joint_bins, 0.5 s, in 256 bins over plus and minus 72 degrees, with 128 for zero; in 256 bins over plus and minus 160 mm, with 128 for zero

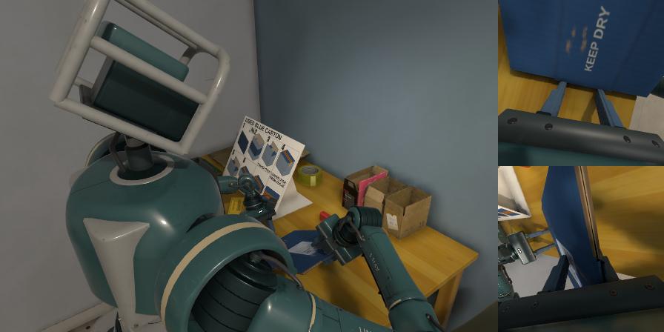R joints 51 35 -63 106 -103 70 58, 423 -29 130, 0 56 -83, 1 -83 -56, 44. L joints 23 46 -38 98 -108 76 -61, 414 210 15, 0 -43 -90, -100 -1 0, 50. Torso joints 396. Base. Camera -84 -494 756, 48 74 -46, 82 -57 -7

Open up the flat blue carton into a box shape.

129 129 128 128 129 129 127 117 128 129 128 127 128 128 127 116 128 128 128 128
